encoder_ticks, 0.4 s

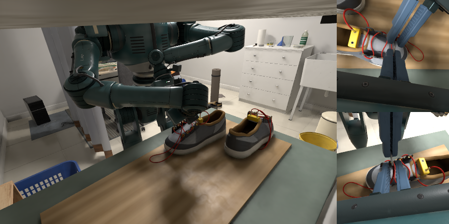R joints 66 20 -75 71 -64 104 51, 386 -41 159, -72 29 -62, 9 94 33, 12. L joints 86 4 -104 121 -130 96 -61, 348 -39 165, 55 -1 -83, -2 -100 0, 2. Torso joints 495. Base. Camera 832 -354 447, -77 46 -45, 53 85 -6
2801,2271,1195,2855,1322,3234,2629,12,3027,2093,867,3430,568,3145,1353,2,495,0,0,2048

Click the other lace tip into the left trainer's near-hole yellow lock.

2799,2274,1195,2864,1322,3231,2634,0,3027,2093,867,3430,568,3145,1353,0,495,0,0,2048
